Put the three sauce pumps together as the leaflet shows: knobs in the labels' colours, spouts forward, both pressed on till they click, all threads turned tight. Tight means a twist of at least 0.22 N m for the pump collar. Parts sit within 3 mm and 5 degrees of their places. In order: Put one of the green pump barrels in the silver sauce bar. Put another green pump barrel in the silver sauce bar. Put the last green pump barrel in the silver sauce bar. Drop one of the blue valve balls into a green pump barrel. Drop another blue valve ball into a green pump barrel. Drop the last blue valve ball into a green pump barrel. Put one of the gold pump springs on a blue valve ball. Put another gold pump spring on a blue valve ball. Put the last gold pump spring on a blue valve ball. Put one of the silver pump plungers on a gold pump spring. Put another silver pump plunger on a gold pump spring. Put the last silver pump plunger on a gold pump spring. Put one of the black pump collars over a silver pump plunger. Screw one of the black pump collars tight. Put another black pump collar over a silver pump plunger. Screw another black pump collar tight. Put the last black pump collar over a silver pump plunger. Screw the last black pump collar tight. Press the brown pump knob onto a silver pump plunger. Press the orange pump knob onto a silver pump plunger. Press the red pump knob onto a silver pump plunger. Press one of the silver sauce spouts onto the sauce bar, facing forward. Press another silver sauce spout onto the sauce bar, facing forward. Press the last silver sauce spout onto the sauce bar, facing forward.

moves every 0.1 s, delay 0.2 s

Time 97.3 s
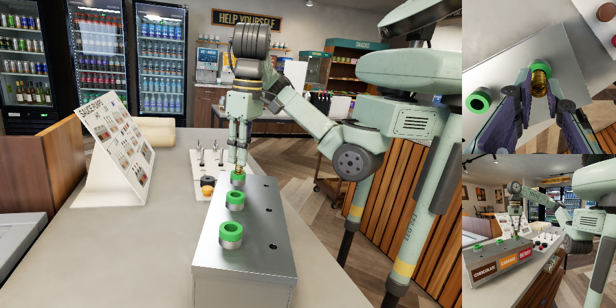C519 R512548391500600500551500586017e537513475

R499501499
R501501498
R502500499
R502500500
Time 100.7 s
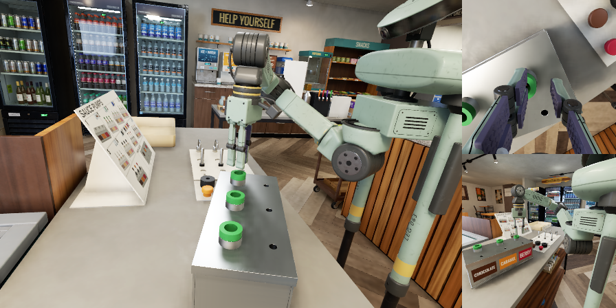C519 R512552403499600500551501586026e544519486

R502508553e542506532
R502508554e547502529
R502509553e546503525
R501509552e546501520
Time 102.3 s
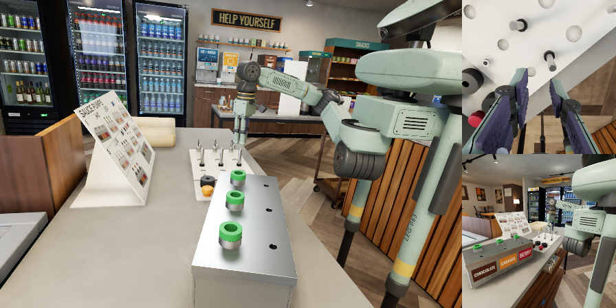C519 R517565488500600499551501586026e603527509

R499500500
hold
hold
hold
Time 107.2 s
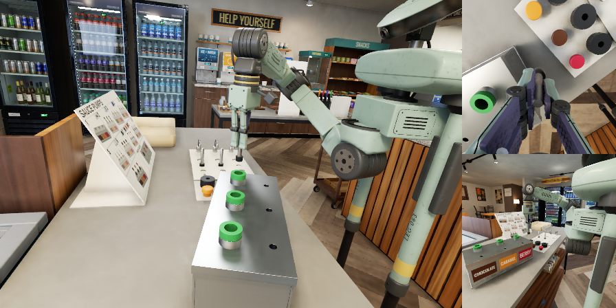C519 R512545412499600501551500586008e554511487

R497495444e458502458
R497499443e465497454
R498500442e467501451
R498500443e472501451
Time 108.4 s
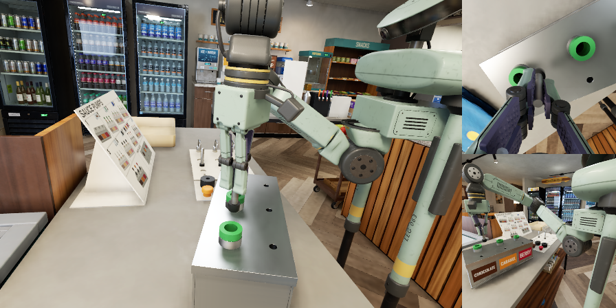C519 R508542341499600501551499586008e521510425

hold
hold
hold
hold
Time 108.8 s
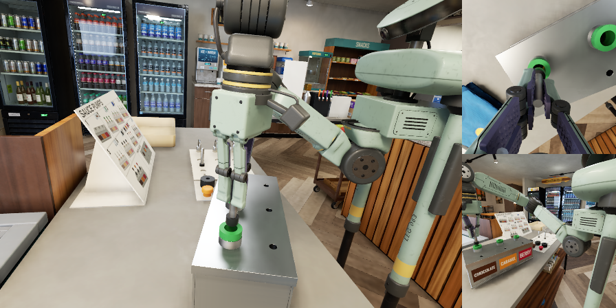C519 R508543337499600500551500586008e521510421

hold
R500501500
R499503500
R499506500501500501500
R500507501
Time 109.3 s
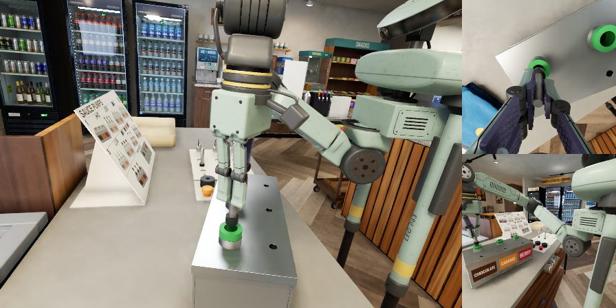C519 R508543337499600500551500586008e520511421

R501507500
R500507500
hold
hold
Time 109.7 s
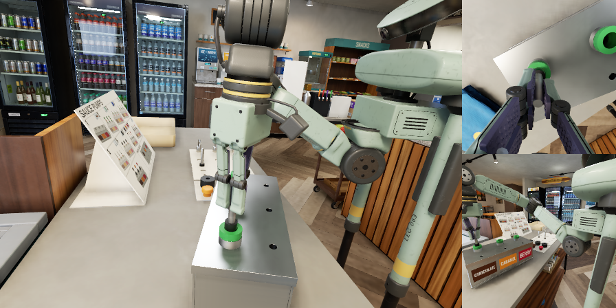C519 R508546337498600501551500586008e520512422

hold
hold
R500508500
R500514500500500500517
R500512500
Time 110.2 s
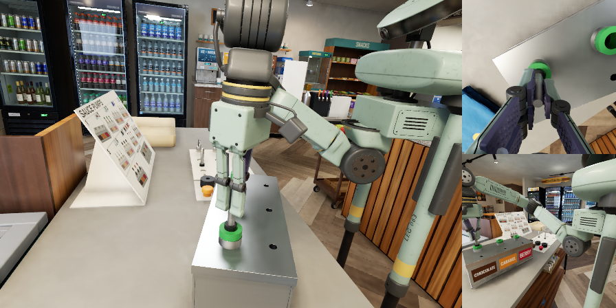C519 R508547337498600501551500586008e519512422

hold
hold
hold
hold
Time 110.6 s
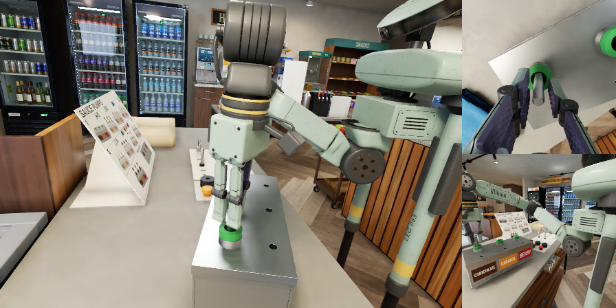C519 R508550337498600501551500586026e519514423

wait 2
R500486500
R500472501
R500465505e509484499
R499470512e508485506
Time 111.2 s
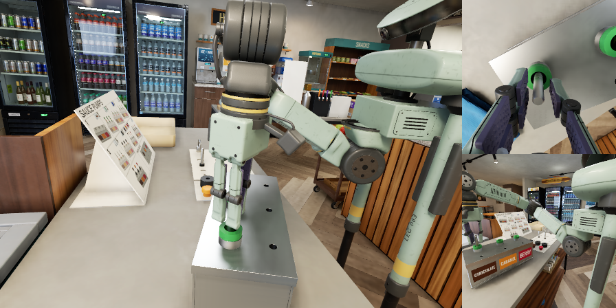C519 R508547337498600501551500586026e520512422

R497482527500500500500e505492522
R497494541e502500539
R496503551e501505549
R495508556500500499500e502509554
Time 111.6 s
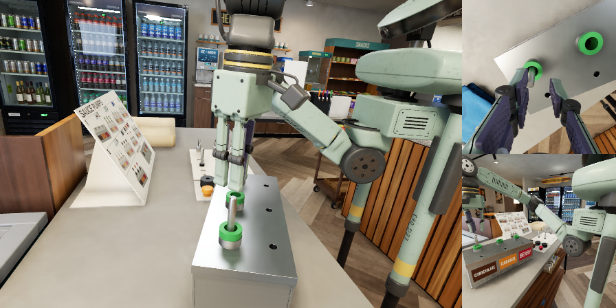C519 R507537345498600501551500586026e522508430

R495512557e504513554
R495513556e507515552
R495513557e510516551
R495512558e513518550
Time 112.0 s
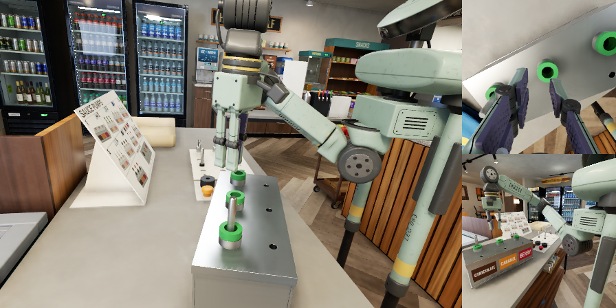C519 R506540368498600500551501586026e525513453

R496512558e516520548
R496513556e524512547
R495512556e530506545
R495512557e533506543
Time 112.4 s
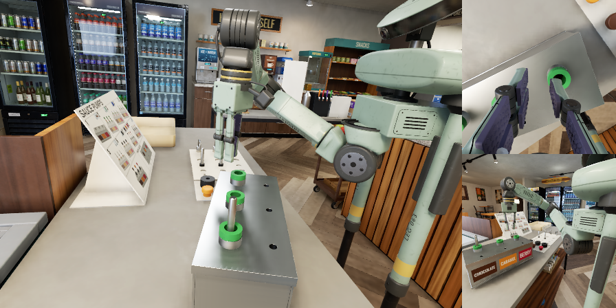C519 R505545392498600500551501586026e532520474

R495512558e537504540
R495512556e538504535
R495512556500500499500e541501532
R495513557e538506529
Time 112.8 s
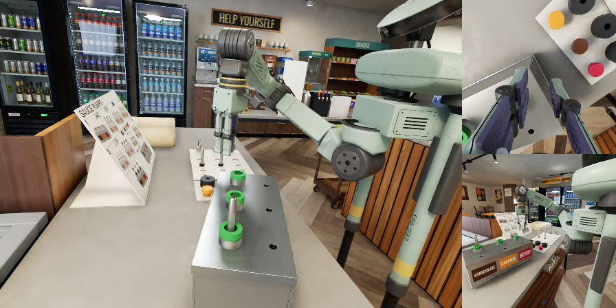C519 R503550416499600500551500586026e548522491

R495512557e539504525
R496512556e537503520
R496512557e533507518
R495512556e531506515
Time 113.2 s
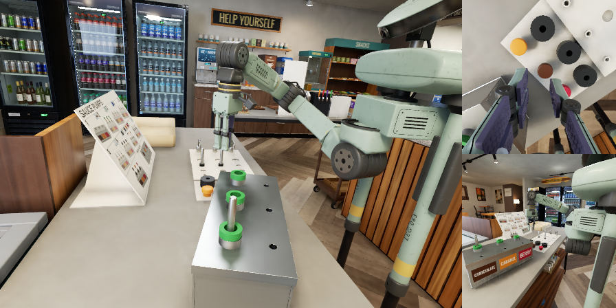C519 R502556440499600500551501586026e565524501

R495512556e531501511
R495511556e526503509
R495511556e521508509
R495512553e520500505
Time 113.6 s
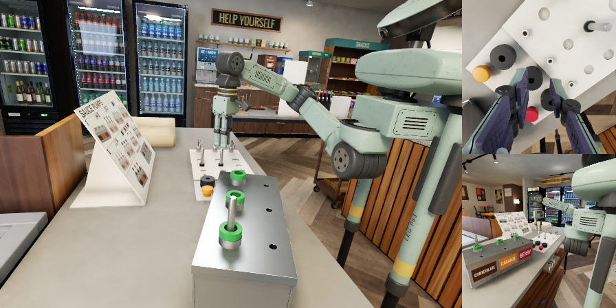C519 R500561464500600500551500586026e577526506

R497510543e516495502
R498506531e509498501
R498503516
hold
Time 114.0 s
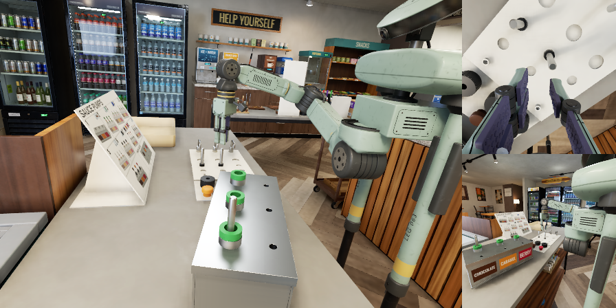C519 R499565484500600500551500586026e584527508

hold
hold
hold
R500512499
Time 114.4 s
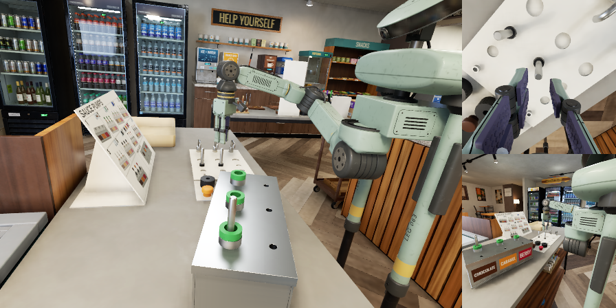C519 R499566487499600500551500586026e584527508

R500526499
R500535499
R500534500e502516505
R500524500e502509503
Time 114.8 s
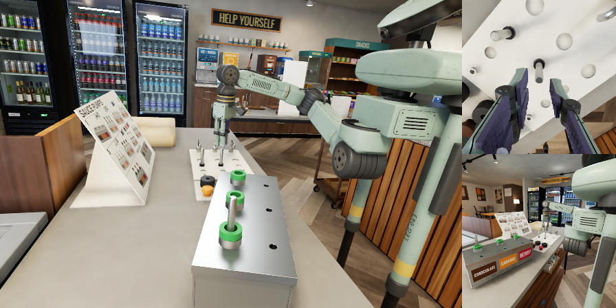C519 R499573487499600500551500586026e585532509

R500514500
hold
hold
hold
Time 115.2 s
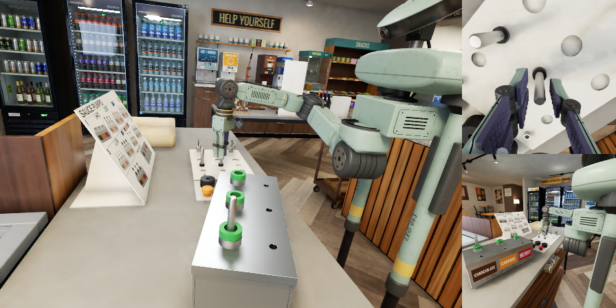C519 R499582486500600500551500586026e585535510

R500500500500500500474
hold
hold
hold
hold
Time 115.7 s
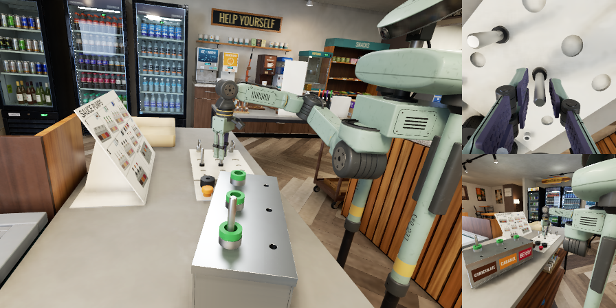C519 R499582487499600500551500586019e585535510

hold
hold
hold
hold
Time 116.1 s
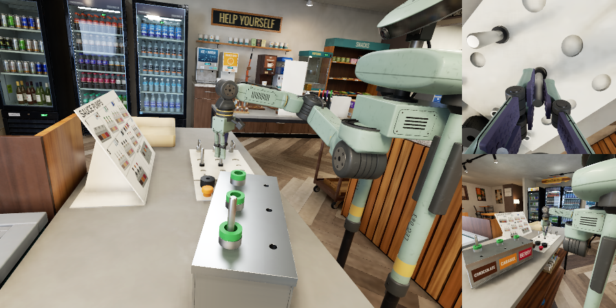C519 R499582487500600500551500586009e585535510

hold
R500496500
R500490500
R500486500
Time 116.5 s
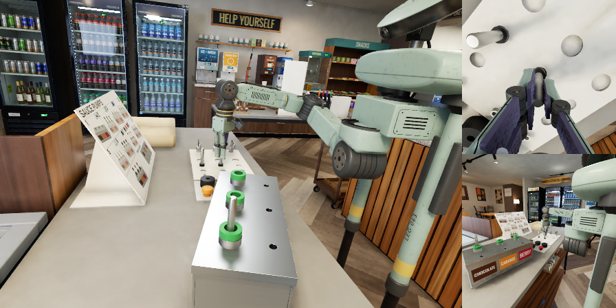C519 R499582487500600500551500586009e585534510

R500484500
R500487500
hold
hold
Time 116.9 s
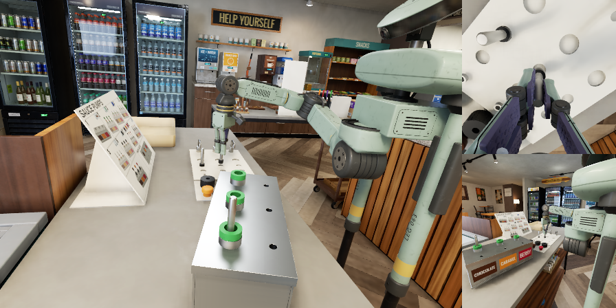C519 R499576487499600500551500586008e585532510

hold
hold
R502495488
R503490474e495490496
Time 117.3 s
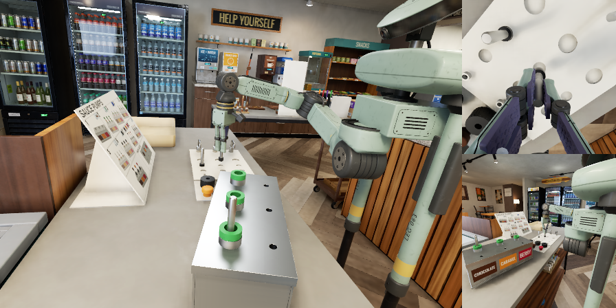C519 R499575487499600500551500586008e585532510

R504484460e491484493
R505481453e488484492
R506480449e485483490
R506480448e483481488
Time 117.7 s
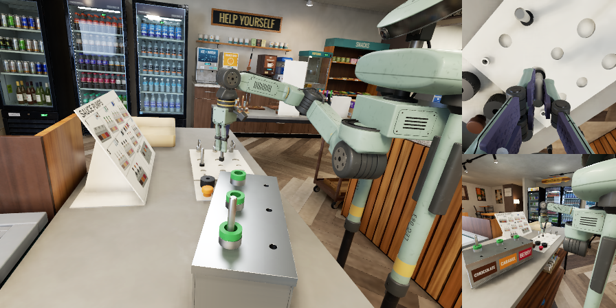C519 R500569472499600501551500586008e581527507

R506480448e482480487
R506480448e480480485
R506480448e479480483
R506481449e474489484
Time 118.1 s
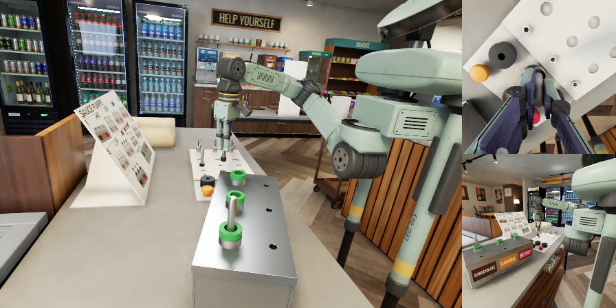C519 R502561450499600501551500586008e574518502

R506480449e468495483
R505480449e468493480
R505480449e465495477
R506480449e467493474
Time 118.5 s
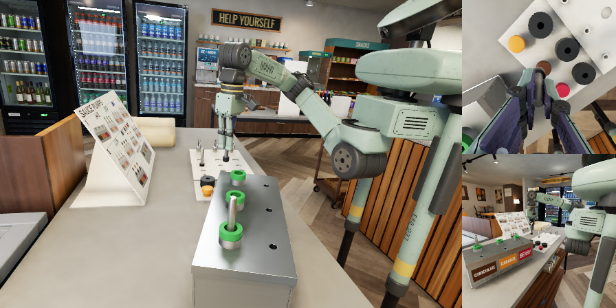C519 R504552428499600501551500586008e561514494

R506481448e466493470
R505482449e467493468
R506486447e464498465
R506491445499500500500e465500462
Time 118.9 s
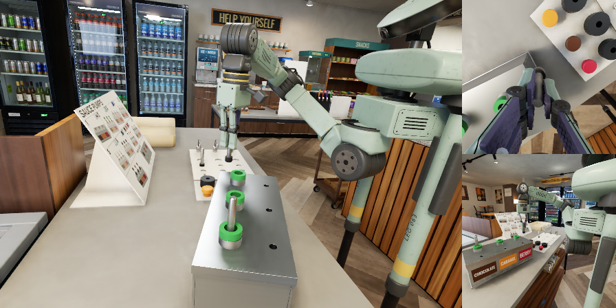C519 R506544407500600501551500586008e547511482

R506497446e470498460
R506499446e470502457
R506500445e473501455
R506501447e480497456
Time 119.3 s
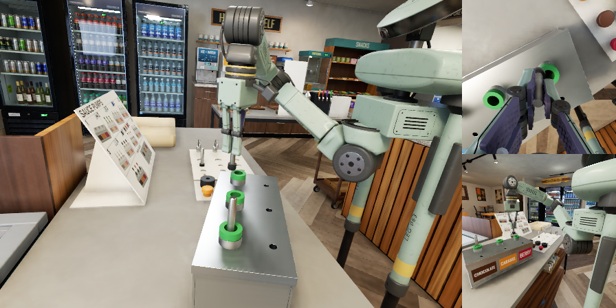C519 R508542384500600501551500586008e533510465

R505501458e484501464
R503502470e484509473
R501502485e490509486
R500501495
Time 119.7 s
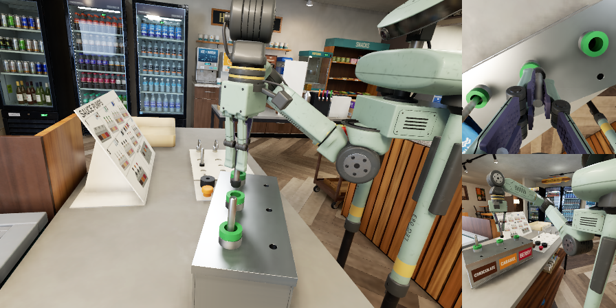C519 R510542365499600500551500586008e524511449

hold
hold
hold
hold
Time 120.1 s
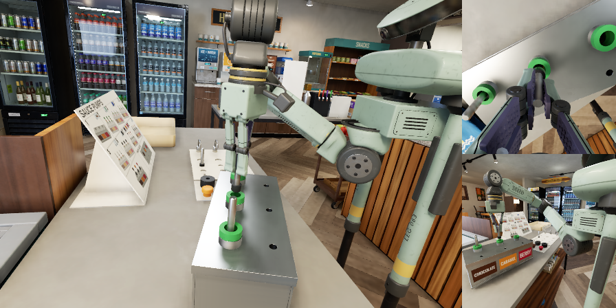C519 R510543364499600500551501586008e523512448

R500502501
R500504501
R500506501
R500507500
R500507500
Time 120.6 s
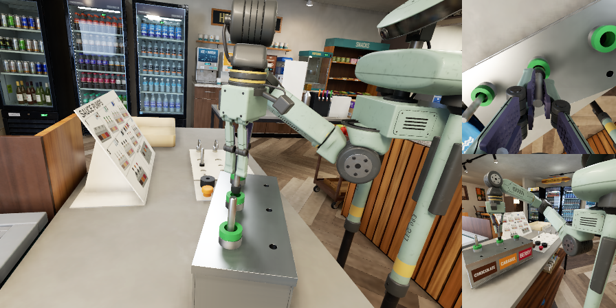C519 R510544364499600500551500586008e523513449

R500507500
hold
R500501500
hold
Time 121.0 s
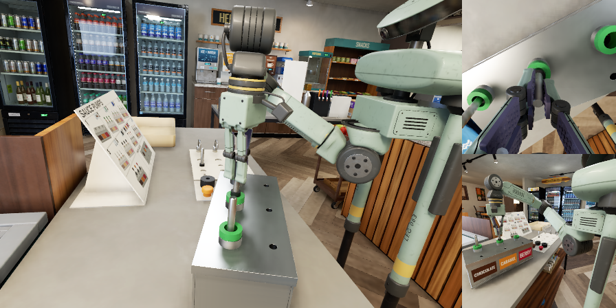C519 R510547364499600500551500586008e523514449

hold
R500507500
R500514500500500500517
R500512500
hold
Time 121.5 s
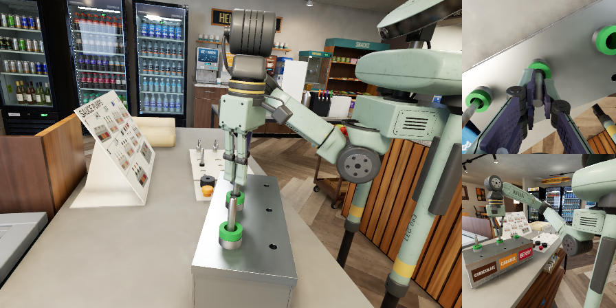C519 R510549364499600500551500586010e522515450

hold
hold
hold
hold
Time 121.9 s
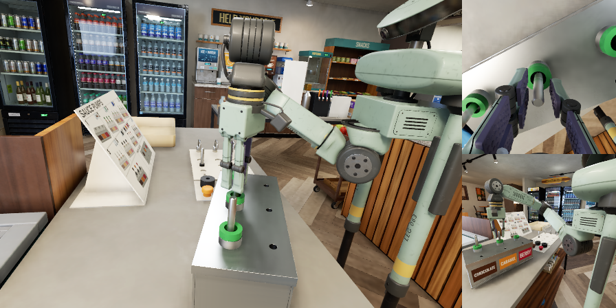C519 R510550364499600500551500586026e522516450

hold
R500486500
R500472501
R499467504
R497470510
R493482525e509494516
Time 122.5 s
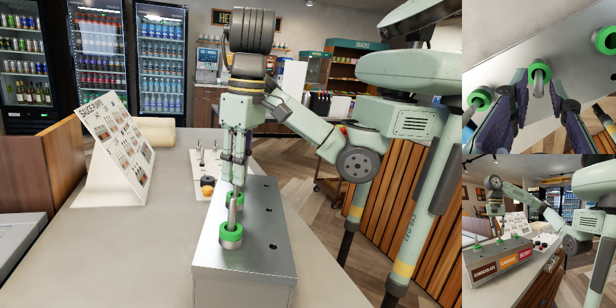C519 R510543365499600500551501586026e523512449

R490493539
R487503548
R485509552
R486513553e514516542
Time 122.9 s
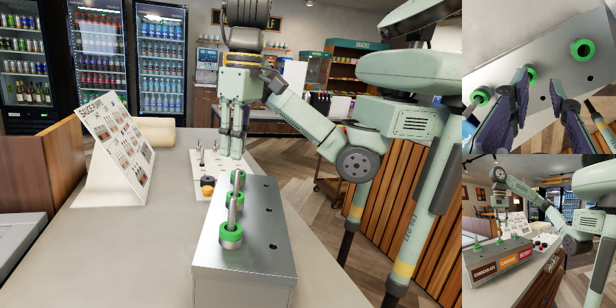C519 R507536377499600499551501586026e527513459

R486515554e524507544
R486515554e525507540
R486515553e527505536
R485515554e529505534
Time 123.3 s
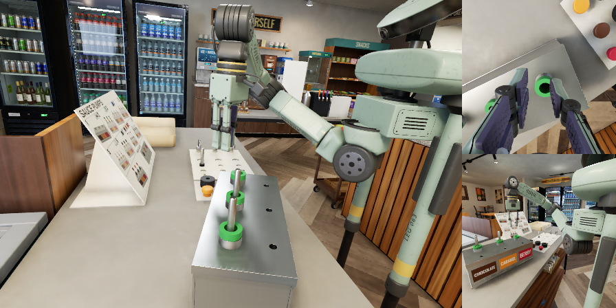C519 R501542399499600499551501586026e536519477

R485515553e526509530
R486515553e527507527
R486515552e528503523
R486514553e524507521
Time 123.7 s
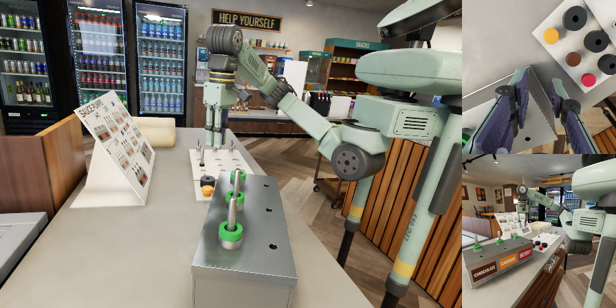C519 R496548422500600499551501586026e548522490

R486515553e524505518
R485515553e524499514
R485515554e520505513
R485514553e512511511
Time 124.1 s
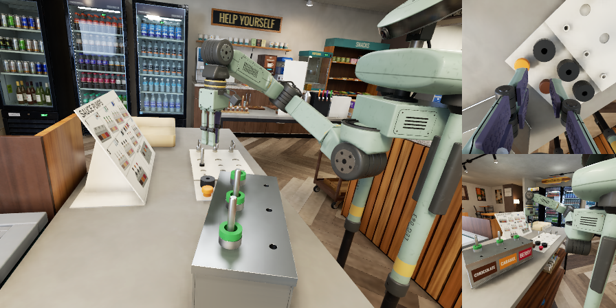C519 R490555444500600499551501586026e559524498

R486515553e510513510
R486515551501500500500e511504507
R487514550e511497504
R489511541e506497502
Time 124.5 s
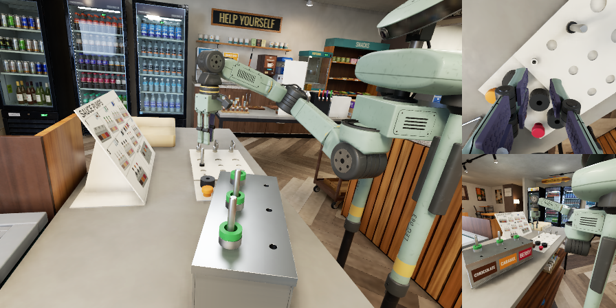C519 R485561467500600499551501586026e564528502

R492508529
R495504514
hold
hold
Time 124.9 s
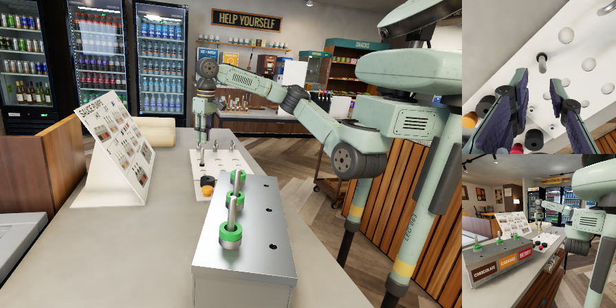C519 R481566483500600500551500586026e566528503

hold
R500512500
R499526499
R499534499
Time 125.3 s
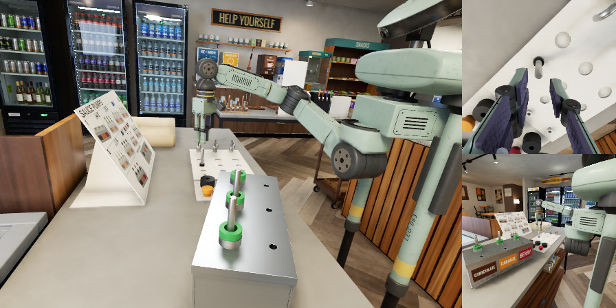C519 R481566483500600500551500586026e566529503

R500534500e502514505
R500525500
R500513500
R500504500
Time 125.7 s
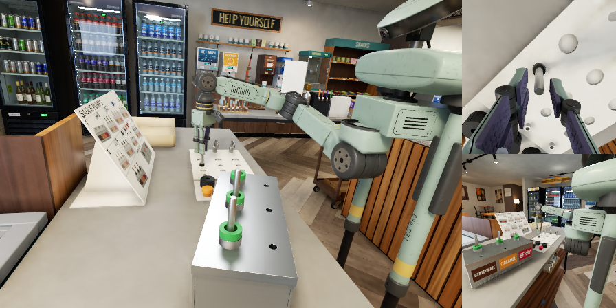C519 R481580483500600500551500586026e567535505

hold
R500500500
R500500500500500500474
hold
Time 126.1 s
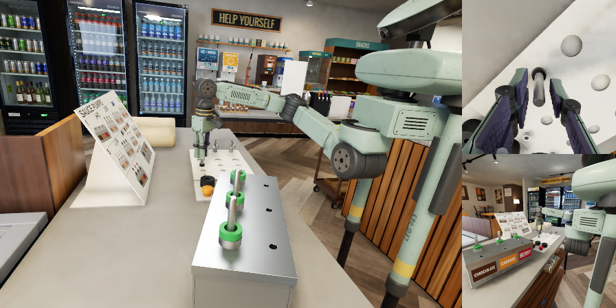C519 R480582483500600500551500586026e567536506

hold
hold
hold
hold
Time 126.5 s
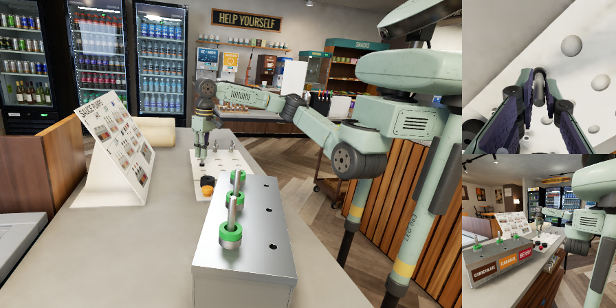C519 R480582483500600500551500586010e567536506

hold
hold
hold
hold
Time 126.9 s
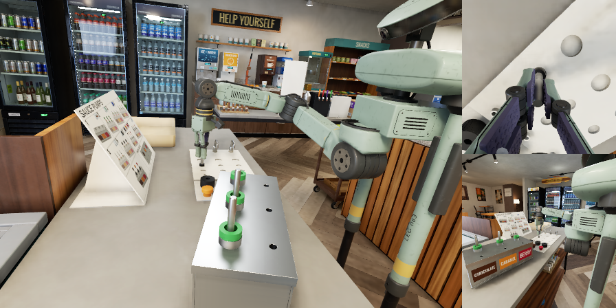C519 R480582483500600500551500586009e567536506

R500496500
R500490500
R500486500
R500484500
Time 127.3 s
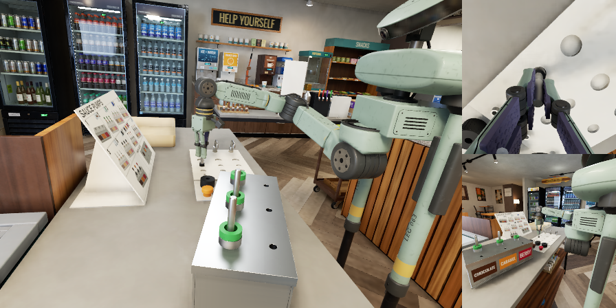C519 R481580483500600500551500586008e567535505

R500488500
R500494499
hold
hold
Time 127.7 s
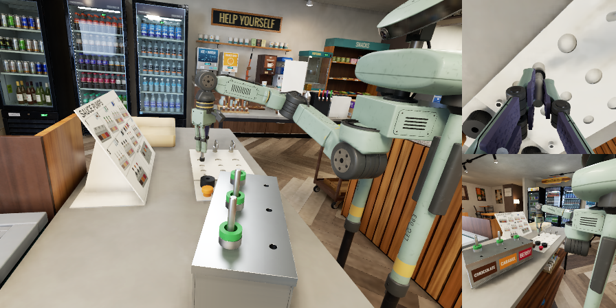C519 R481575483500600500551500586008e566533505

hold
R504495489500499500500
R509490477500497500500e501492498
R513485464500493500500e501488497
R516482458500490500500e499488496
